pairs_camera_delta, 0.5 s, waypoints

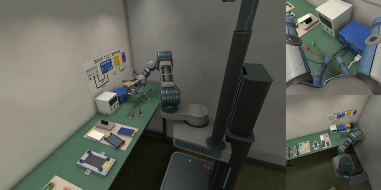R -85 -31 1152, -61 80 2, 22 14 97, 133, tips 0 -126 136, 126 0 136, 0 26 158, -26 0 158. Base. Camera 635, -9 -87 -49

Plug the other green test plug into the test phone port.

position x=-35 y=+99 z=-101 rotation rx=-2.1 ry=-32.6 rz=-10.1 grip=-1 thumb thumb_x=+0 thumb_y=+0 thumb_z=+0 index index_x=+0 index_y=+0 index_z=+0 middle middle_x=+0 middle_y=+0 middle_z=+0 ring ring_x=+0 ring_y=+0 ring_z=+1 | base forward=+0 left=+0 turn_left=+0.0
